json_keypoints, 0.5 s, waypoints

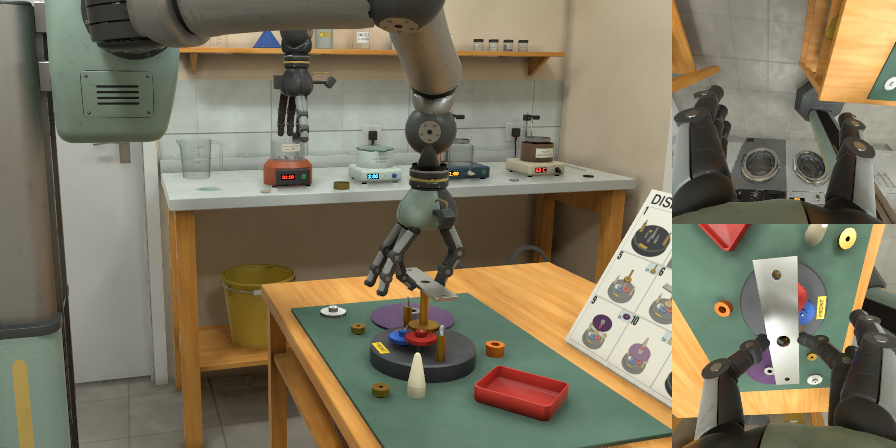R 495 -217 993, 0 0 -100, -100 1 0, 30, tips 0 -25 144, 23 79 144, 0 22 146, -23 83 143. L 441 429 1165, 0 0 -100, 0 -100 0, 126, tips 0 76 145, 23 -74 147, 0 -74 147, -23 -74 147. Base. Camera 59 -1200 1320, 28 94 -22, 96 -28 1
{"right": {"points": [494.7, -216.7, 1112.9, 519.5, -216.8, 992.9, 469.5, -216.3, 993.0], "thumb": [0.0, -25.4, 144.1], "index": [23.0, 78.6, 144.3], "middle": [0.0, 22.2, 145.5], "ring": [-23.0, 82.9, 143.5]}, "left": {"points": [440.8, 429.6, 1285.2, 440.5, 356.3, 1165.3, 440.5, 502.4, 1165.1], "thumb": [0.0, 75.7, 144.9], "index": [23.0, -74.1, 146.5], "middle": [0.0, -74.1, 146.5], "ring": [-23.0, -74.1, 146.5]}, "base": [0.0, 0.0, 0.000]}

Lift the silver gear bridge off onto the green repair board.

{"right": {"points": [514.4, -156.0, 1134.0, 531.7, -156.2, 1013.9, 496.2, -155.8, 1014.1], "thumb": [0.0, -8.0, 138.2], "index": [23.0, 77.8, 144.5], "middle": [0.0, -2.1, 135.3], "ring": [-23.0, 77.3, 145.0]}, "left": {"points": [440.6, 429.0, 1285.4, 440.5, 355.8, 1165.5, 440.5, 501.9, 1165.3]}}
